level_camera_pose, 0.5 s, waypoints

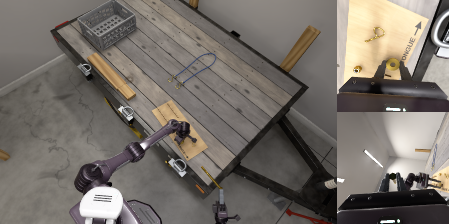R 331 1261 219, -2 -46 89, 12 88 46, 18. L 147 1477 587, 0 100 0, -67 0 -75, 37. Base. Camera 2246, 3 88 48, 100 -4 0
R583815305498454589512588546018 L537869397500600500433500425037 B500500500

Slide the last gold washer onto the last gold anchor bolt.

R583815305498454589512588546000 L536862397500600500433500425032
